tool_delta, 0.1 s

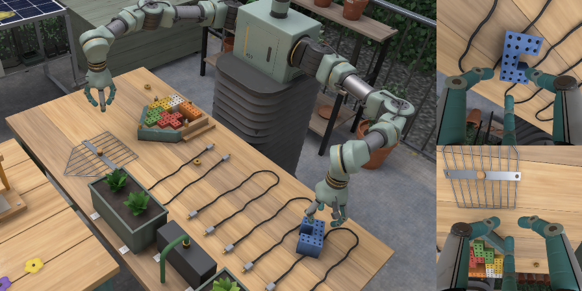R -341 902 1190, 0 100 0, -31 0 95, 34, tips 0 -25 146, 21 12 147, -22 13 147. L 387 948 771, 0 100 0, -91 0 -41, 57, tips 0 37 147, 32 -18 146, -31 -18 146. Base. Camera 1053, 5 67 74, 100 -8 0

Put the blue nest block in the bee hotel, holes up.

R500500500500500500499t500500500i500500500m501500500 L500499513500500500501t500500499i500500500m500500500 B500500500
